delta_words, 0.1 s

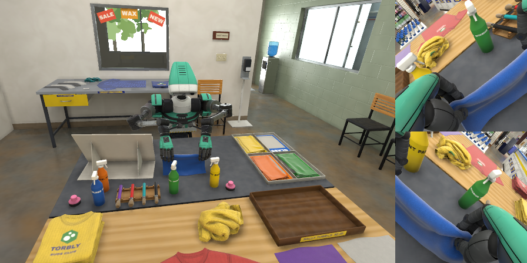R -137 713 1178, 4 100 -3, 27 -4 -96, 0, tips 16 46 121, 24 58 125, 4 61 125, -13 54 122, -28 56 109. L 44 714 1200, -10 99 -3, 1 3 100, 0, tips 15 -44 122, 19 -60 125, 3 -58 125, -13 -52 122, -27 -54 109. Base. Camera 806, 2 41 91, 100 -4 0

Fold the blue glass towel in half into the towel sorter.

R up 12 away 1 tipaway 0t505531480i495477489m501486494r500500500l500500500 L up 13 away 2 close 1t506466479i501525489m501512494r500500500l500500500 B500500500
